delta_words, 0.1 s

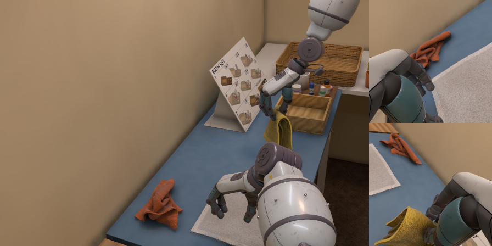R 265 711 1229, 0 100 -2, -100 0 -3, 5, tips 19 41 153, 30 66 154, 6 67 154. L 77 789 833, -2 100 1, 89 2 -46, 52, tips 21 -22 153, 30 -94 155, 6 -95 154. Camera 1693, -4 50 86, 100 8 0

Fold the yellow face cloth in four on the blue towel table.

R right 10 up 13 away 5 ccw 1 close 5t505525492i499484493m500492496 L right 0 open 1t500500500i500500500m500501500
